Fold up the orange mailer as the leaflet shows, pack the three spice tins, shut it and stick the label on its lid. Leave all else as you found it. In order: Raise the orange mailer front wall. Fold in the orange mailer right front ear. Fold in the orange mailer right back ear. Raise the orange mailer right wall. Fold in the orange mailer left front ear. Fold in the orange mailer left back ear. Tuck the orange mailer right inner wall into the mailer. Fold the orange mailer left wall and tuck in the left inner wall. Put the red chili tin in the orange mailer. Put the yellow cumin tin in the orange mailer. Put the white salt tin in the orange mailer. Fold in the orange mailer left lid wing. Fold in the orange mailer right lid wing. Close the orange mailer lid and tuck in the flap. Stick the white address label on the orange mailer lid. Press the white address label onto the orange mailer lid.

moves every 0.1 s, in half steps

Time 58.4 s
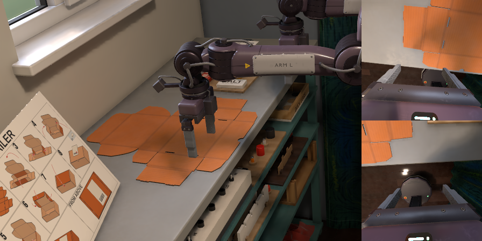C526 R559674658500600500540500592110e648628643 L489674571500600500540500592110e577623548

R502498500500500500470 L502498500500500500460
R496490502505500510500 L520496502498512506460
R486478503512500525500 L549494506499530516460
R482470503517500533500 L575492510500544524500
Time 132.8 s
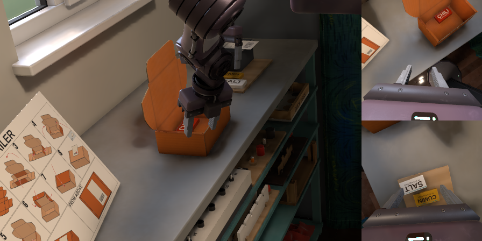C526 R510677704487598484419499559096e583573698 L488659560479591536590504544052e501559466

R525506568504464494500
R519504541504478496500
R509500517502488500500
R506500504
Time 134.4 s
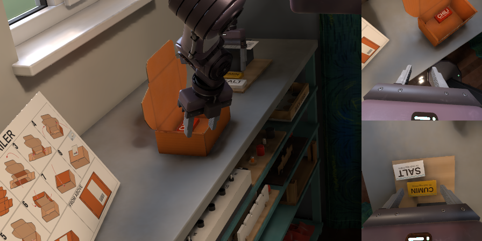C526 R514685712492598484411500546096e576576695 L488659560479591536590504544052e501559466

R502524498
R504520498
R502516500
R502512500
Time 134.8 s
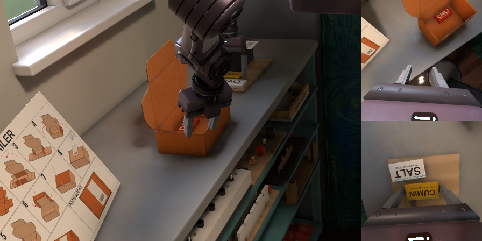C526 R514690712492598484411500546096e573579693 L488659560479591536590504544052e501559466

R504506498
R504502498
hold
R502498498
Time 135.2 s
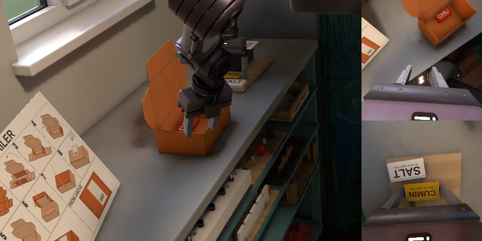C526 R514692712492598484411500546096e573579693 L488659560479591536590504544052e501559466

R502498498502500500460
R502498498502500500460
R502498500500500500460
hold
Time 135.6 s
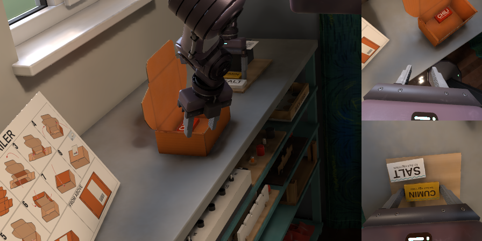C526 R514692712492598484411500546096e573579693 L488659559479591536590504544052e501559466

R502498498
R502498498500500500460
R502498498500500500490
R504498498500500500490
R504498500500500500490
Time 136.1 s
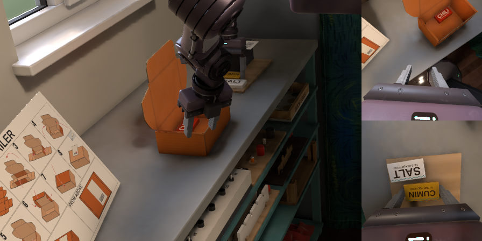C526 R514692712492598484411500546087e573579693 L488659560479591536590504544052e501559466

hold
R502490498
R502454498
R499420492500504500500
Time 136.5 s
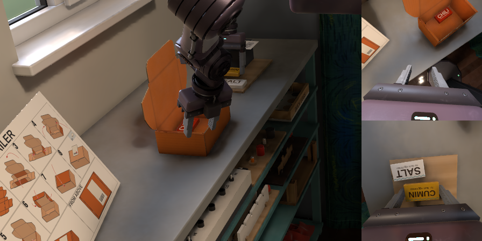C526 R513685712492598485411500546087e575577694 L488659560479591536590504544052e501559466

R493416460500520500500
R484432423498536500500e537474517
R474454396498550500500
R469474382500560500500
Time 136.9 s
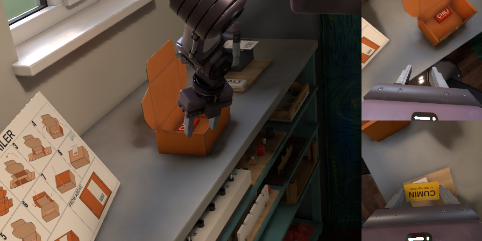C526 R509672694487598488430500571087e584571699 L489659559479591536590504544052e501559466

R468482376500562500500
R468482376498562502500
R469484378498562502500e463522485
R471486378498562500500
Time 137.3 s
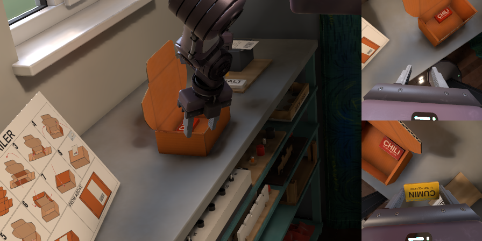C526 R501669666482598495471500596087e581576696 L488659559479591536590504544052e501559466

R471490378498562500500
R471498378500562500500
R471508382500558500500
R473512388500554502500
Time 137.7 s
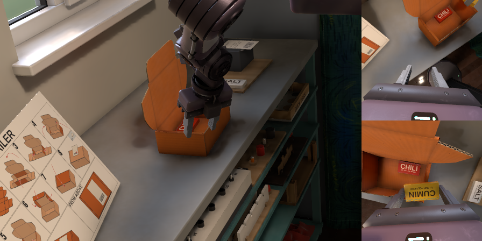C526 R494669640482598503516500599087e564585686 L488659559479591536590504544052e501559466

R481514409500544502500e435528439
R487512437498532502500
R494506468498516500500
R501502490500506500500
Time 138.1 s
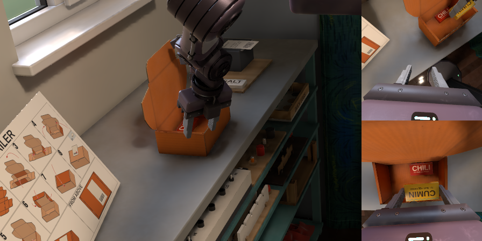C526 R491672627482598507535500594087e554590676 L488659559479591536590504544052e501559466

hold
hold
hold
hold
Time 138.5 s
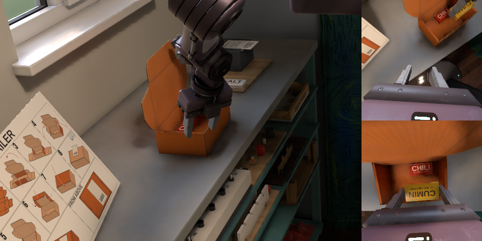C526 R491672627482598507536500593087e554590675 L488659559479591536590504544052e501559466

hold
hold
R504498504
hold
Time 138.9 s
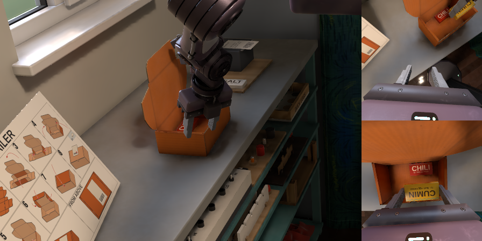C526 R491672628482598507536500593087e554590675 L488659559479591536590504544052e501559466

hold
hold
R502524500
R500550500
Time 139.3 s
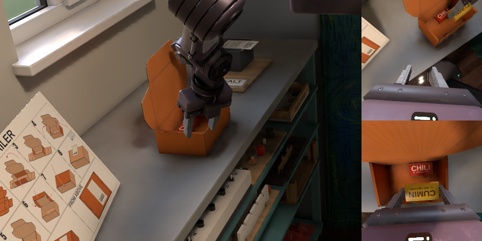C526 R491676628482598507536500593087e554591675 L488659559479591536590504544052e501559466

R498558502
R498554504
R500546504
R502536504
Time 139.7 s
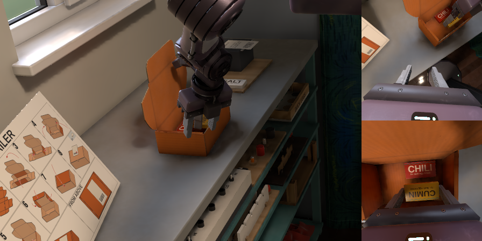C526 R490687628482598507536500593087e555595672 L488659559479591536590504544052e501559466

R500526504
R502522502
R502518502
R500514502
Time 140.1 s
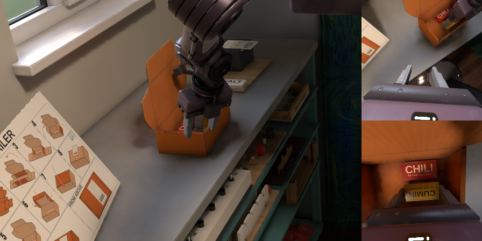C526 R490692629482598507536500593087e556597671 L488659559479591536590504544052e501559466

hold
hold
hold
R502498502500502500510
R502498500500500500509e494494498
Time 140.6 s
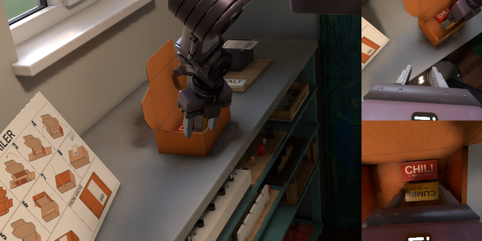C526 R489693629482598507536500593087e555597671 L488659559479591536590504544052e501559466

Re494494498
hold
hold
hold
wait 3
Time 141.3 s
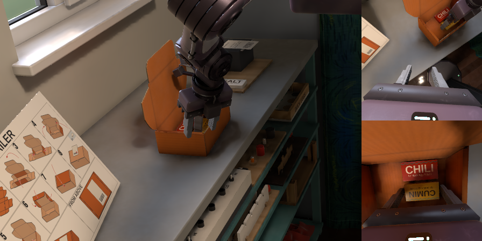C526 R489693629482598507536500593096e555597671 L488659559479591536590504544052e501559466

R504494500
R504486500
R506458498
R510426497
